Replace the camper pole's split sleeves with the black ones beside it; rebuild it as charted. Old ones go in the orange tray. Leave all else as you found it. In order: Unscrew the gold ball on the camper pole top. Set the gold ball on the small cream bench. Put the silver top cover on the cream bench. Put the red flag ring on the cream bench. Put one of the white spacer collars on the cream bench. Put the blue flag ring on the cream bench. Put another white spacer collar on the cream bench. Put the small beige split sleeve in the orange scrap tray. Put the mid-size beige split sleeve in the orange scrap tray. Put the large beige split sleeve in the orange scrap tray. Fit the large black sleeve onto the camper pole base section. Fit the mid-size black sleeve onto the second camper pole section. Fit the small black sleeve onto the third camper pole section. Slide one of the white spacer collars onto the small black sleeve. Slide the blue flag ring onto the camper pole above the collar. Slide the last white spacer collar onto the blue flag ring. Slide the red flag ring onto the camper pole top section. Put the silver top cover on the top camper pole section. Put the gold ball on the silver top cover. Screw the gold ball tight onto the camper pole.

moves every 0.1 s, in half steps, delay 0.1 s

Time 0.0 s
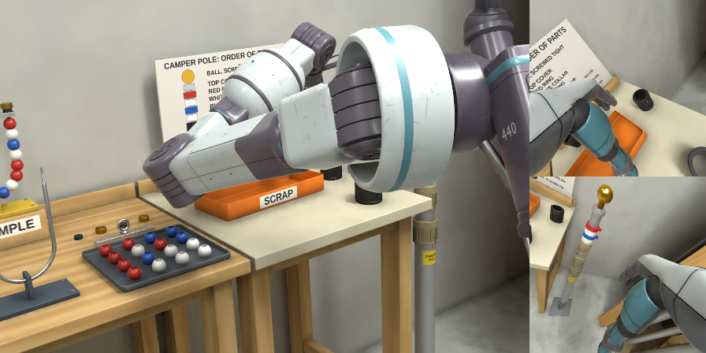C517 R654591620500600501483499598119t521486652i530630654m506630655e753559529 L523596658499600500517500402119t522514652i530370654m506370654e450591560

hold
R500496500 L500494500
R500484500e500488500 L500484500e514506502
R500470500e500472497 L500468500e523504501
R500458500e502452496 L500458500e522490500
R500450500502500499500e502438496 L500448500501500502500e521480502
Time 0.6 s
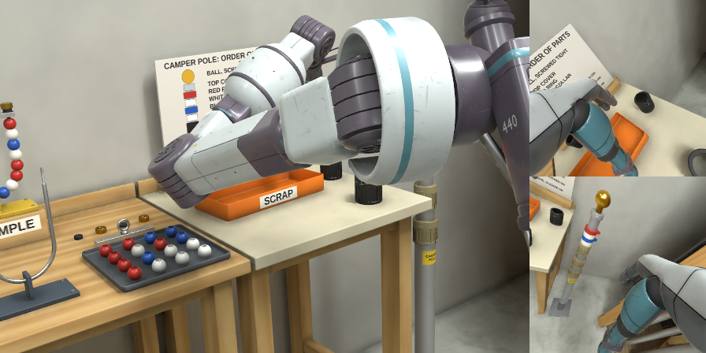C517 R654586620500600501483499598119t521486652i530630654m506630655e753556529 L523591658500600500517500402119t522514652i530370654m506370654e453591561

R500444500e503430493 L500444500e522476504
R500450500501500502500e501430492 L500450500e517472500
R500456500e503428491 L500456500e512468496
R499460498e500420490 L500456500e511468495
R500456500e501408487 L500454500503500500500e513466494
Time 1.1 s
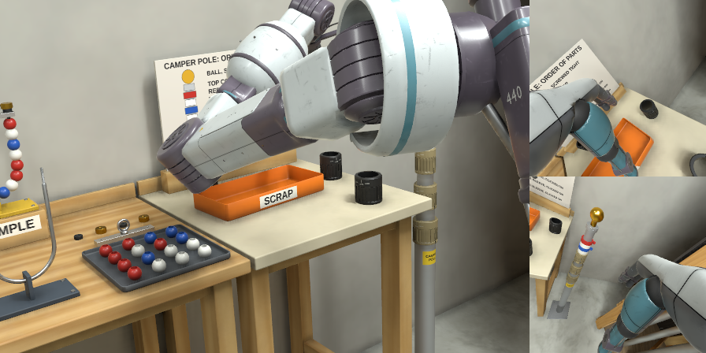C517 R654572620499600502483498598119t521486652i530630654m506630655e754537528 L523577658499600500517501402119t522514652i530370654m506370654e458584561

R502452499e500396486 L500454500e513464494
R502454499e498394487 L500454500e513462494
R500458500e496400488 L500458500e514462493
R500460500e495404489 L500460500e515462490
R500458500e493404490 L500460500e516462489
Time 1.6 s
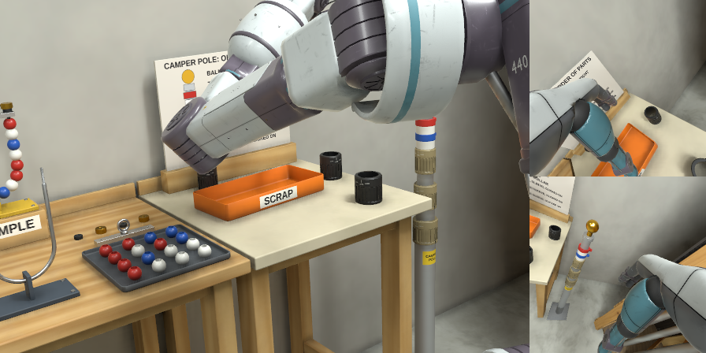C517 R654560620500600502483498598119t521486652i530630654m506630655e753508524 L523564658499600502517502402119t522514652i530370654m506370654e462574559

R500458500e492404491 L500460500e518464487
R500468500e489408495 L500470500e520468484
R500480500e487410499 L500486500497500500500e521474478
R500496500497500500500e490440502 L500502500e520492484
R501506502e495480506 L500512500e513510494
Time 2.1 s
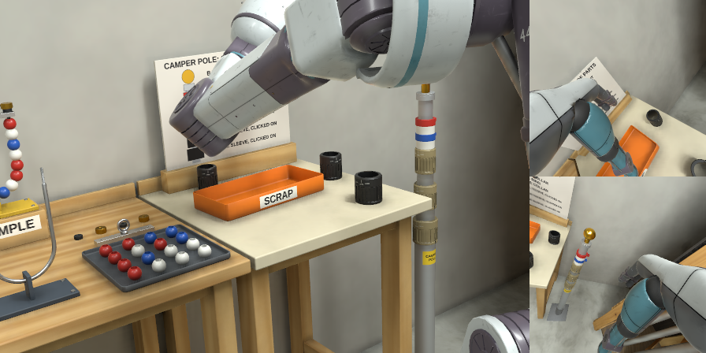C517 R654551620500600502483498598119t521486652i530630654m506630655e750481522 L523556658499600500517501401119t522514652i530370654m506370654e467564555

R500508503
hold
L500488500
R500496497
L499494498500510500500t500497501i500503501m500504500
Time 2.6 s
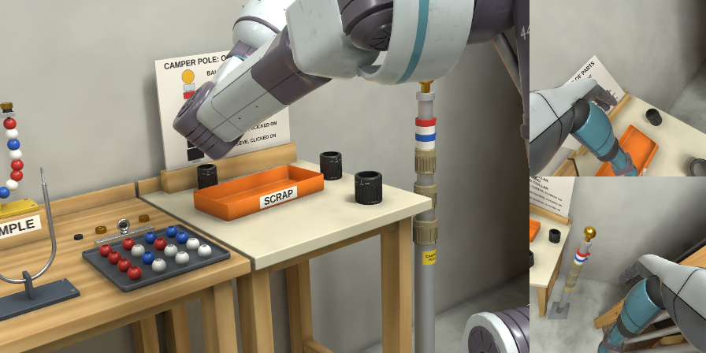C517 R654552620500600500483500598119t521486652i530630654m506630655e749479523 L523558658499600500517500401119t522514652i530370654m506370654e468566554

L500486500500530500500t500494501i500507501m500507500
L504478502498556501500t500491501i500510501m500510500
L509472503498578501500t500489500i500510500m500510500
L528468505497594502500t499489500i500509500m500511500
L557472512493600505500t499489500i500510500m500511500
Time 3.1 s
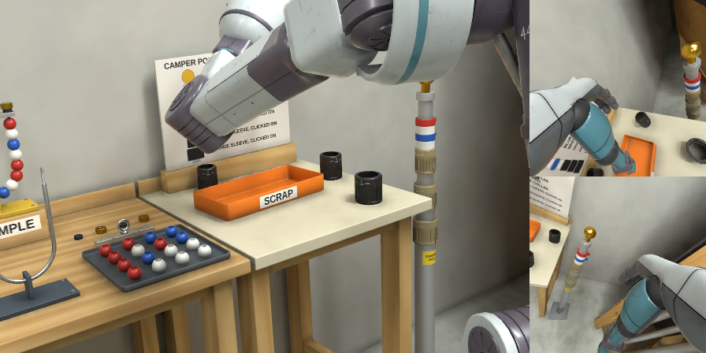C517 R654552620500600501483499598119t521486652i530630654m506630655e749479523 L525554658497600499470498405099t522502653i530383655m506382654e465562554

L591478519490600510500t500490500i500510500m500511500
L622488525487598516500t500489500i500510500m500511500
L639490528487596519500t500499500i500499500m500501500
L642490525486596522500t500492500i500504500m500502500
L629490517493596522500t501500500i500501500m500502500e624400572
